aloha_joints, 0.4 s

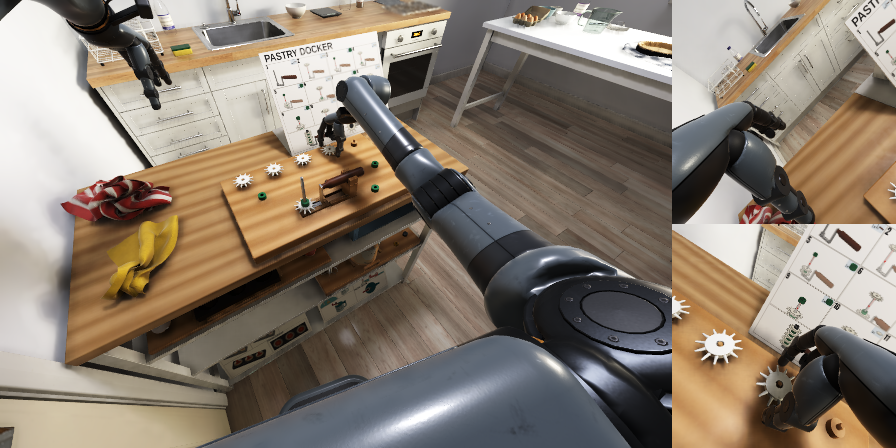R joints 57 26 -16 51 52 -68 -5, 770 -214 55, -9 19 -98, 94 33 -2, 37, tips 17 10 124, 27 83 125, 6 44 74, -13 40 66. L joints 94 46 -68 43 -99 69 -162, 771 174 279, 0 0 -100, -100 0 0, 96, tips 17 13 122, 29 -106 123, 6 -107 125, -18 -107 121. Torso joints 655. Camera 122 -23 522, 58 -19 -79, -31 -95 0
[1.643, 0.802, -1.194, 0.746, -1.727, 1.199, -2.830, 1.00, 0.017, 0.013, 0.122, 0.029, -0.106, 0.123, 0.006, -0.107, 0.125, -0.018, -0.107, 0.121, 0.990, 0.451, -0.281, 0.888, 0.909, -1.187, -0.095, 0.39, 0.017, 0.010, 0.124, 0.027, 0.083, 0.125, 0.006, 0.044, 0.074, -0.013, 0.040, 0.066, 0.655]

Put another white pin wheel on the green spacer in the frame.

[1.643, 0.800, -1.194, 0.742, -1.727, 1.199, -2.832, 1.00, 0.017, 0.013, 0.122, 0.029, -0.106, 0.124, 0.006, -0.107, 0.125, -0.018, -0.107, 0.121, 0.986, 0.443, -0.285, 0.868, 0.908, -1.163, -0.107, 0.26, 0.017, 0.014, 0.124, 0.027, 0.076, 0.125, 0.006, 0.044, 0.074, -0.013, 0.040, 0.066, 0.655]
